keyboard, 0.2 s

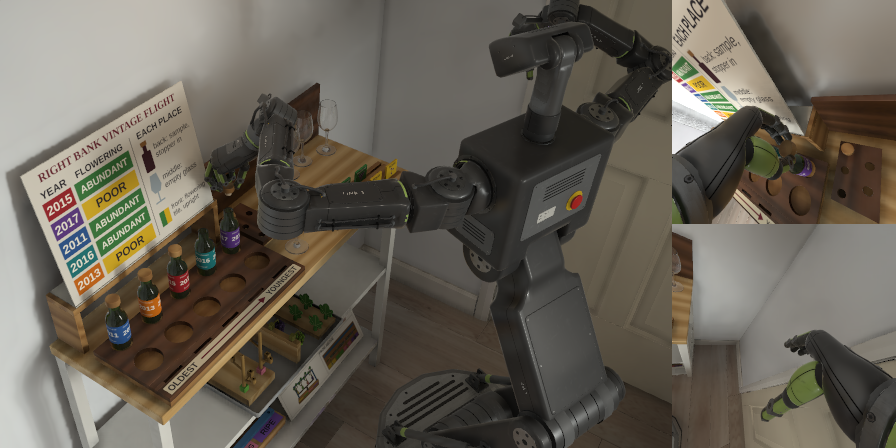R 500 925 1744, 0 100 0, -35 0 94, 96, tips 15 -12 123, 21 106 124, 4 106 125, -13 107 122, -28 104 102. L -202 1060 1381, -5 100 5, 99 4 16, 21, tips 14 -29 124, 24 -65 125, 6 -66 125, -10 -43 56, -22 -42 51. Base. Camera 1256, 3 65 76, 100 -4 0

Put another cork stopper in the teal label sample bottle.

L> a15 r7 s36 i3 e7 j1 x15 thumb 0 -1 -1 index 0 1 0 middle 0 1 0
